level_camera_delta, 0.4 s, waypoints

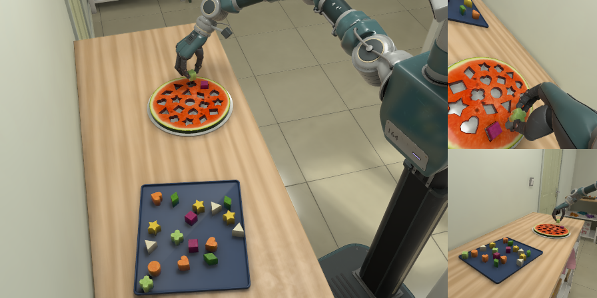R -111 985 1246, 0 100 -1, -85 -1 -53, 19, tips 15 30 124, 24 64 125, 6 65 125, -10 43 56, -22 42 51. Base. Camera 1067, 0 74 67, 100 0 0

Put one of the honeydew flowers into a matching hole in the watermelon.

R496512512501501501485t501512497i499494498m500495498r500500500l500500500 B500500500
